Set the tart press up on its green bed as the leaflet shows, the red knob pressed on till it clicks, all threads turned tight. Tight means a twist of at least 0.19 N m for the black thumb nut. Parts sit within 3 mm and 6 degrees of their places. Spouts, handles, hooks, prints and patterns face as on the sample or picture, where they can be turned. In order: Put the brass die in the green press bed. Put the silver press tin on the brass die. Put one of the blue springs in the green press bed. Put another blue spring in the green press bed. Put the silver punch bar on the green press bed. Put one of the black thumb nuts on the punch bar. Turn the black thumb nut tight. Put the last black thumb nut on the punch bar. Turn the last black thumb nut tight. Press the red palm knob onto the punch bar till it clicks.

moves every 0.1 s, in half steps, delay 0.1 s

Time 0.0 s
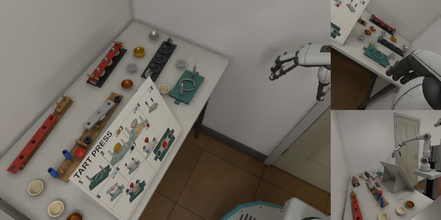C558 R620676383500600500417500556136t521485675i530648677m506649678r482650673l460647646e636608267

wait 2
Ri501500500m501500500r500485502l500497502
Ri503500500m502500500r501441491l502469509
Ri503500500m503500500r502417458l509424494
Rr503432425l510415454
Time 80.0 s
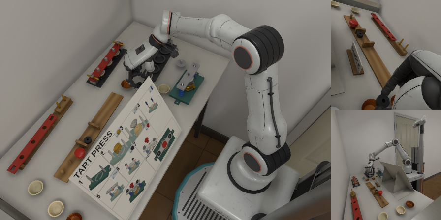C558 R484723422499599486403495474010t522544676i522589678m509562591r486559581l469559573e565620366

R598468537498504497500
R598470537500504497500
R599470538500506497500
R599472538498506497500
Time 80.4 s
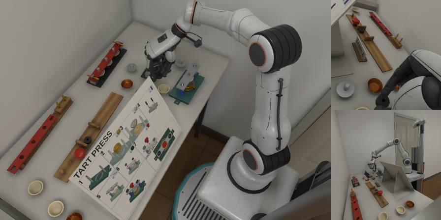C558 R505717430498599486402495479011t522544676i522589678m509564590r486560580l469560572e574616364

R600474540498506497500
R603476540500506497500
R598480536500504497500
R592486536498504497500
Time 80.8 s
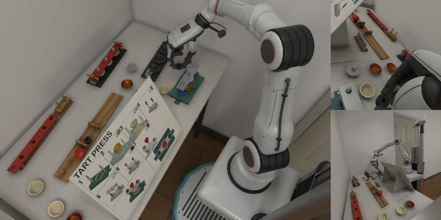C558 R526711439497599486401495484011t522544676i522589678m509564590r486560580l469560572e581615364

R583492533498504497500
R561500524
R535506513500502497500
R516506505
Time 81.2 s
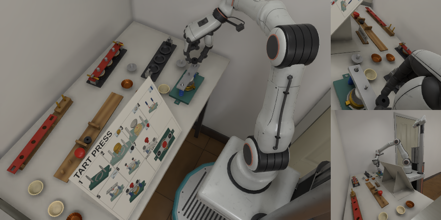C558 R542710445497599485401495486011t522544676i522589678m509564590r486560580l469560572e585616367

hold
hold
hold
hold
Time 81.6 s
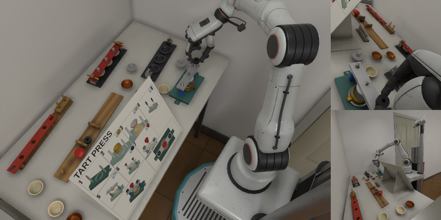C558 R543711446498599486401496487011t522544676i522589678m509564590r486560580l469560572e586616367

hold
R499500498
hold
hold
R500498497
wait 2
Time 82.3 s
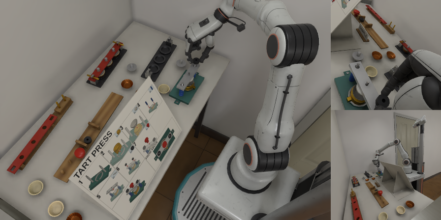C558 R543711445499599486401497487011t522544676i522589678m509564590r486560580l469560572e586616367

R500502497t500513497i502486496m500500499r499501499
R498506497503500500500
R498508497
R499508498
R502508499
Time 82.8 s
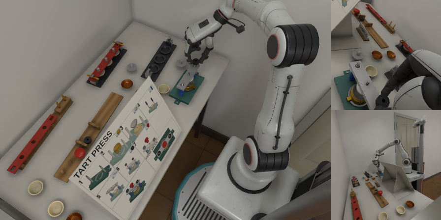C558 R542712445498599487401497487011t522544676i522588678m509564589r485561579l469560572e585616367

R502508499
hold
hold
hold
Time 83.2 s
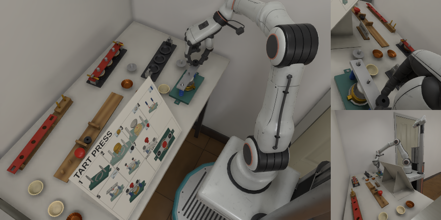C558 R542714445498599487401497487011t522544676i522588678m509564589r485561579l469560572e585616367

R499504498
R499510498499500498500
R499508498
hold
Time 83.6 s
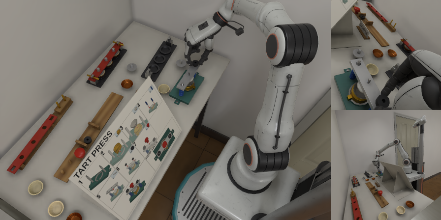C558 R542715446499599486401497487011t522544676i522588678m509564589r485561579l469560572e585617368

hold
Rt500510497i501490497
Rt500503499i500497499
Rt500499500i500501500
Rt500499500i500501500
Rt500498500i500502500
Rt500498500i500502500
Rt500494500i500506500m500499502r500499502l500499502
Rt500494500i500507500m500500503
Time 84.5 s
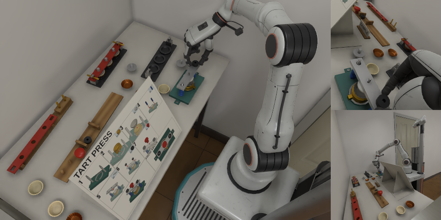C558 R542716445499599486401497487015t521541676i522591678m509564589r485561579l469560572e585617368

Rm500497511r500499507l501497507
Rm500497511r500499505l502496506
R500498497503500500500m499499510r500498510l501498507
R502498496509500498500m499500503l501499506
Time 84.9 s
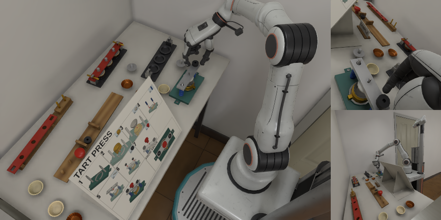C558 R542716445499599486401497487023t521535676i522598678m510561599r486559586l469556578e585617368

R502498493514500499500m500501503r500499506l500501504
R502498493517500500500m500501503l501500502
R506498488517500500500
R516498465513500500500
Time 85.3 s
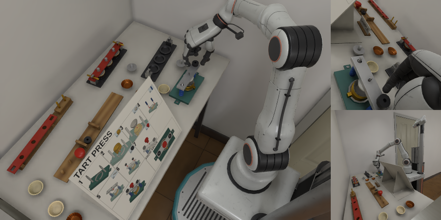C558 R543716445500600495401499487024t521535676i522599678m509561604r486557593l469556584e586614363

R530498450
R531498492
R521500547
R495502576
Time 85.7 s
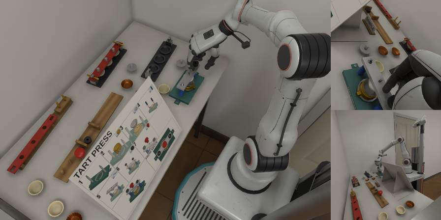C558 R547715440499600502401499487024t521535676i522599678m509562605r486557594l470555584e587612354

R473500578i498496500
R459502546i499489499
R450500503i500496500
R457498460i500499500
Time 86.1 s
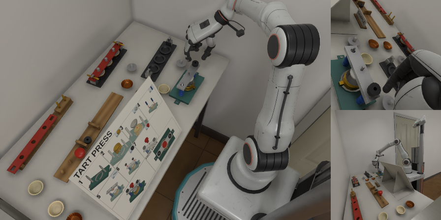C558 R543716453500600499401500486024t521535676i521599678m509562605r486557594l470555584e585616367

R477496432
R504496422
R526498425t504504500
R542498456t505509500
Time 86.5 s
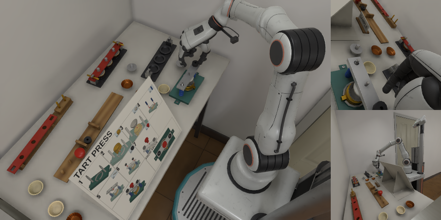C558 R538716443500600501401500486031t518527677i522598678m509562605r486557594l470555584e585612357

R551498494t501502500
R542500536
R524500565
R495500576
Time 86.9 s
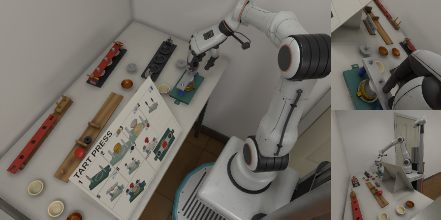C558 R547716440499600501401499487024t522535677i522598678m509562605r486557594l470555584e587611354

R475500574
R460502543i500489498
R450500503i500497499
R458496461
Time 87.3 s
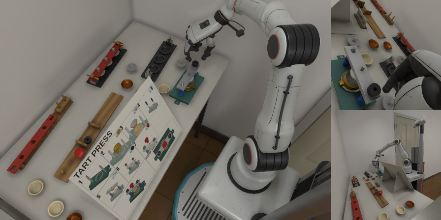C558 R543716453500600499401499486024t522535676i522599678m509562605r486557594l470555584e585616367

R477496432i500501500
R505496421
R526498425
R542498456t504508499
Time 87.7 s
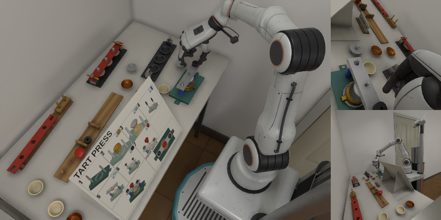C558 R538716442500600501401500486031t518528677i522599678m509562605r486557594l470555584e585612357

R551498494t501502500
R542500536
R525500566t500499500
R497502575
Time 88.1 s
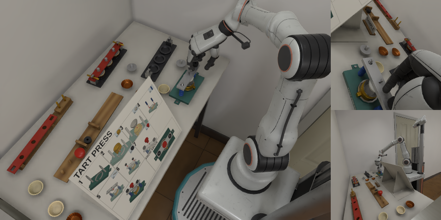C558 R547715440499600501401499487024t522535677i522599678m509562605r486557594l470555584e587611354

R475500576
R460502543i499490499
R450500503
R457498460i500499500
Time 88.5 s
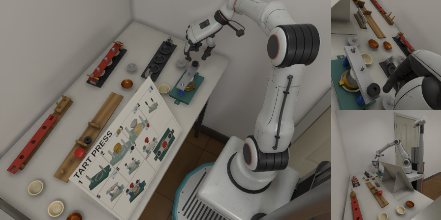C558 R543716453500600499401499486025t522534676i522599678m509562605r486557594l470555584e585616367

R477496432
R505494421
R526498425t504505500
R543498455t505509499
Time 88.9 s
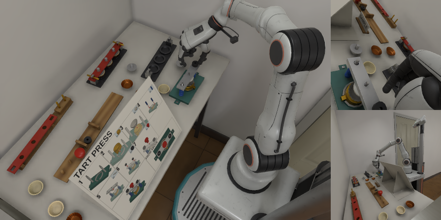C558 R538716443500600501401500486032t518527677i522599678m509562605r486557594l470555584e585612357

R551498494t501503500
R542500536t499500500
R524500565t499499500
R497500575
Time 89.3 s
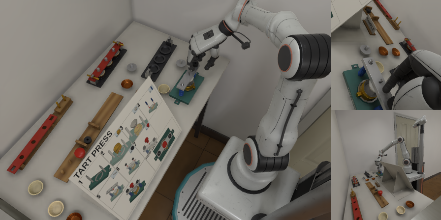C558 R547716440499600501401499487024t522535676i522599678m509562605r486557594l470555584e587612354

R475500574
R460502543i500489499
R450500503i500497500
R458496461
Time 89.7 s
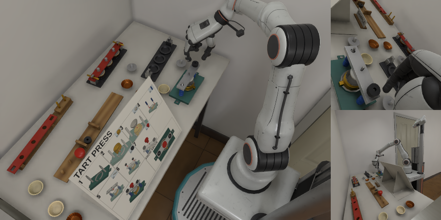C558 R543716453500600499401499486025t521534676i522599678m509562605r486557594l470555584e585616367

R475496431
R505496421i499500500
R528498424t505505500
R543498455t505509500
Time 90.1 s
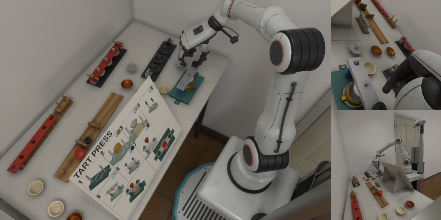C558 R538716443500600501401500486031t518527677i522598678m509562605r486557594l470555584e585612357

R549498495t501503500
R542500536t500501500
R525500566t499499500
R498500577
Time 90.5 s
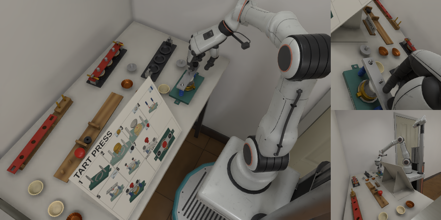C558 R547716440499600501401499487023t522535677i521599678m509562605r486557594l470555584e587611354

R479500576i499495499
R483502548i500490499
R492500516
Ri500499500
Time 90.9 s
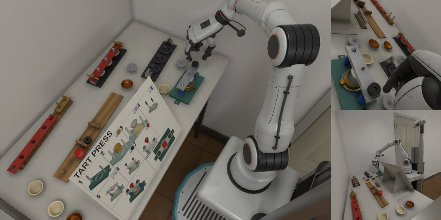C558 R545716454500600499401500486025t521535677i521599678m509562605r486557594l470555584e586616367

hold
R495498496
R476498495
R458498487
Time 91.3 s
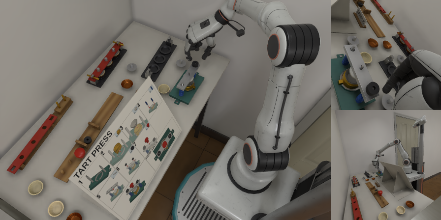C558 R544716454500600500401500487024t521534677i522598678m509562605r486557594l470555584e586616367

R460498460
R477498432
R507498422
R528498424t509504500
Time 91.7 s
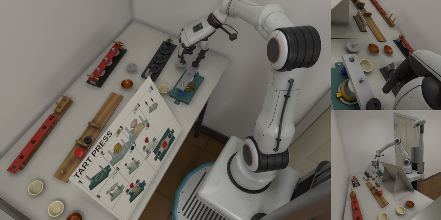C558 R537716448500600501401500486026t518533677i522598678m509562605r486557594l470555584e584614361

R544498449t515507500
R551498491t506504500
R543500537t500501500
R525500566t498500500
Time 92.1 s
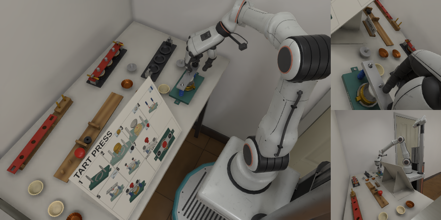C558 R545716437499600502401499486024t523535677i522598678m509562605r486557594l470555584e587611352

R498502577t498499500
R475500574
R459502548i499491498
R451500505
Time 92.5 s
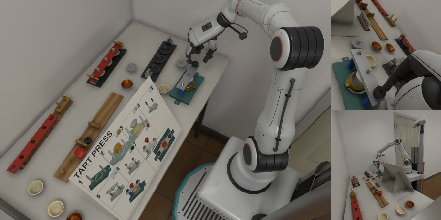C558 R545716451499600500401499486025t521534677i522601679m509562605r486557594l470555584e586615365

R458496461i500499500
R478496431i499501501
R505496421
R528498424t507503500
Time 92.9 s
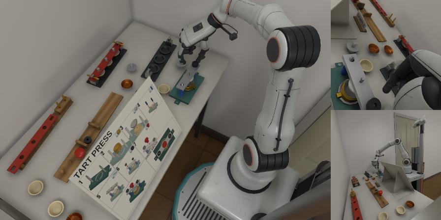C558 R537716447500600501401500486027t515532677i522599678m509562605r486557594l470555584e584614361

R545498446t517505501
R553498487t511505500
R544500535t501501500
R524500565
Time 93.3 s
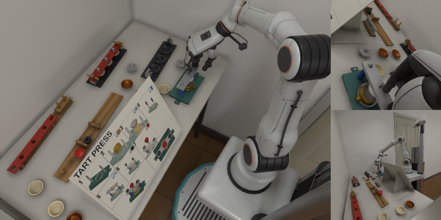C558 R545716437499600502401499486025t523535677i521600679m509562605r486557594l470555584e587611352

R495500576t498499500
R475500576i498497499
R460500557i498493498
R450500510i500496499
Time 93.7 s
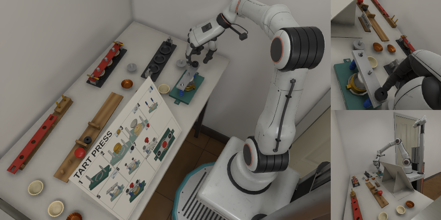C558 R545716451499600500401499485026t522534677i522601679m509562605r486557594l470555584e586615365

R458496461i500499500
R477496430
R505496421
R524498429
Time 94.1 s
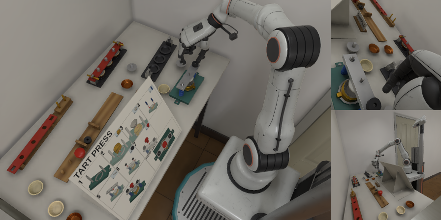C558 R537716447500600501401500486028t515531677i522599678m509562605r486557594l470555584e584614361

R527502479t514507500
R523502538t505504500
R514504545t500501500
hold
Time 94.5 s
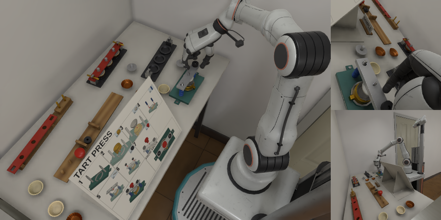C558 R542716443499600501401500486024t523535677i522599678m509562605r486557594l470555584e586612357

hold
R500498497
Rt500502500i500497500
Rt500505500i500495500
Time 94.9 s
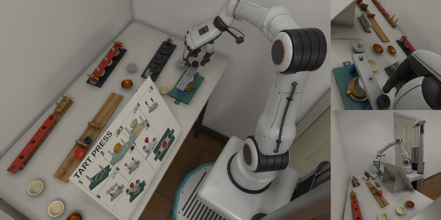C558 R543716445499600500401500486024t522535677i522599678m509562605r486557594l470555584e586613360

hold
Rt499504500i499495500
Rt499504500i499495500
Rt500504500i500495500
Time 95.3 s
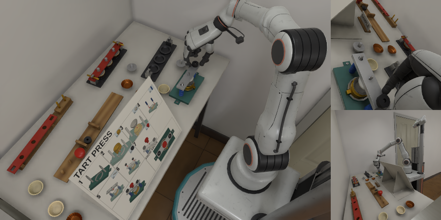C558 R543716445500600500401500487017t522540677i522594678m509562605r486557594l470555584e586613360

Rt500504500i500498500
Rt500504500
Rt501504499i501493498
Rt501514496i502482495m500500497r500501497l500501497
Rt502523492i504473491m500500495r500500496l501500496
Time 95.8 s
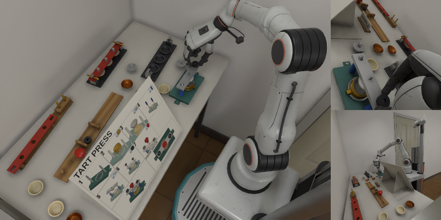C558 R543716445500600500401500487011t521544677i522591678m509562605r486557594l470555584e586613360

Rt503527491i505470490r500500496l501501496
R502498499500504500500t502528490i505469489m500500495r500500496l501501496
R502498499500522500500t503532488i506467487m500500496r500500496
R503498500500540500500t504535486i507464485m500500496r500501496l500501497
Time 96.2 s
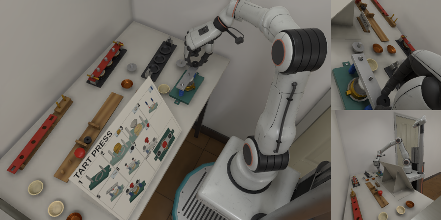C558 R542717445499600500401500490009t521546676i522589678m509562599r486557588l470557579e586613359

R503498500502550499500m500500496r500501496l500501497
R501498502502552499500m500500496r500501496l500501497
R501498502502552499500m500500496r500501496l500501497
R504498502503552500500t511535486m500500496l500501497
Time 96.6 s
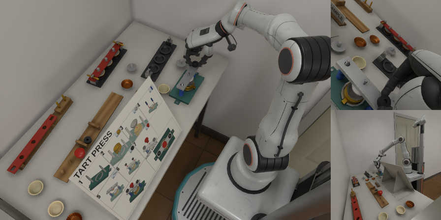C558 R542717444500600499403500525008t515546676i522588678m509562594r486558583l469558575e587610350

R505496504504552499500t514535486m500501497r499502498l500501498
R506496505503552498500
R506496505503554498500t518535487m500502498r499502499
R508498504503554498500t519535487i506466486m500501499r500502499
